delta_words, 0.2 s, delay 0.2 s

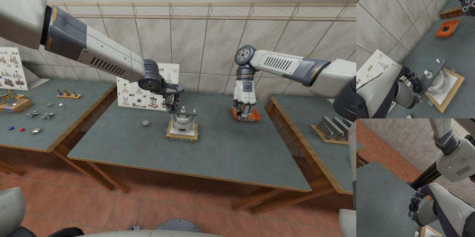R 271 349 382, 0 100 -1, -11 -1 -99, 22, tips 15 27 124, 24 63 125, 7 63 125, -10 43 56, -22 42 51. L -28 361 442, 0 100 0, -49 0 -87, 34, tips 15 -22 125, 24 -71 125, 6 -71 125, -10 -40 66, -22 -39 59. Base. Head 3 45. Camera 541, 0 70 71, 100 0 0

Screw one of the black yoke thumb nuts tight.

R left 1 away 1 tipaway 0 close 15t501510498i499496499m500494498r500500500l500500500 L left 1 down 1 away 2 ccw 36 open 1t500500500i500500500m500500500r500500500l500500499 B500500500 E499500
